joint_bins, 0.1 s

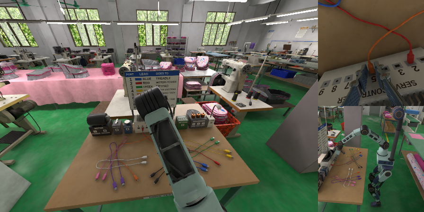R joints -27 50 -26 87 35 28 -16, 684 90 77, 36 1 -93, -1 100 0, 21. Torso joints 367. Base. Head -6 32. Camera 9 126 724, 84 -9 -53, -10 -99 0

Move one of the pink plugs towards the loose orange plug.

126 123 126 133 126 129 129 51 128 128 128 128 128 128
